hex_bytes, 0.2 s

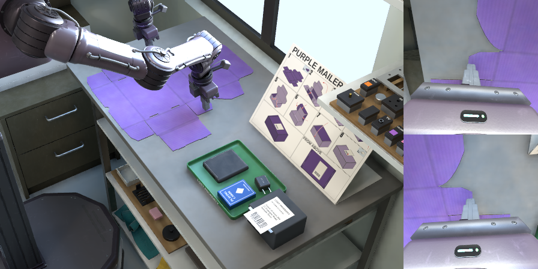R 25 1256 1441, 10 99 9, 54 2 -84, 0. L -183 1256 1758, 12 99 5, 54 -2 -84, 0. Base. Camera 1282, 1 69 72, 100 -1 0

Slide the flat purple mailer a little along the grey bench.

7F6802879800800800FFF7FE80287E800800800FFF800800800
